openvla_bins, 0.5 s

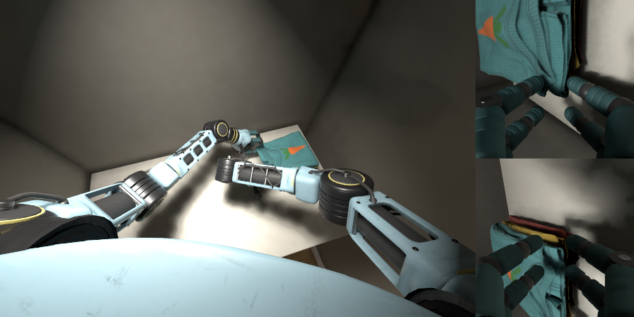R 122 76 707, 69 18 70, -67 52 54, 22, tips 19 -19 131, 19 19 131, -19 19 131, -19 -20 131. L 79 -57 783, 69 18 70, -67 52 53, 22, tips 19 20 132, 19 -19 132, -19 -19 131, -19 19 131. Base. Camera 718, 0 -50 -87

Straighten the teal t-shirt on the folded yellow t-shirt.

108 131 123 126 125 130 51 128 128 128 128 128 128 128 128 128 128 128 128 109 132 123 126 125 129 50 128 128 128 128 128 128 128 128 128 128 128 128 128 128 128
